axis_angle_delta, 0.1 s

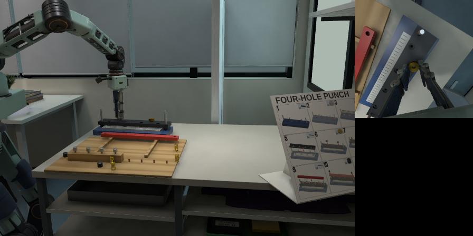R 509 182 85, 0 0 -100, -48 88 0, 24. Base. Camera 683 -1318 439, 6 97 -25, 100 -7 -2

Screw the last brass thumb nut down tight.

position: 0.1 -0.1 0.0; rotation: -0.42 -0.20 -0.88 0.3; gripper: 0.0
base: 0.0 0.0 0.0
